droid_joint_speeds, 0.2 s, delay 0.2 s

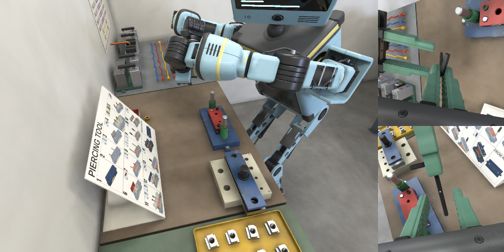R joints 138 59 -82 132 -94 55 -148, 470 -114 234, 50 59 -64, 77 -64 0, 35. L joints 145 6 -100 61 -27 85 14, 502 -76 249, -42 -49 -76, 49 59 -65, 5. Torso joints 333. Camera 885 596 681, -36 -66 -66, -85 53 -7

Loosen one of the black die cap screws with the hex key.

[0.36, -0.11, -0.04, 0.23, -0.08, 0.81, 1.28, 0.55, 0.11, -0.18, -0.06, 0.02, -0.19, 0.42, -0.76, 1.00, 0.006]
